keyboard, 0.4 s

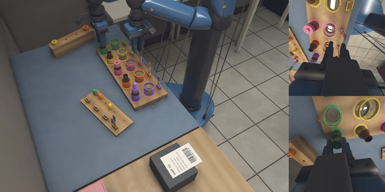R -204 701 914, 0 100 0, 50 0 -87, 27. L -29 648 798, 0 100 0, 87 0 49, 22. Base. Camera 792, 0 77 63, 100 0 0

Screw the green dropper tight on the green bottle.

R> f7 w1 e20 x13
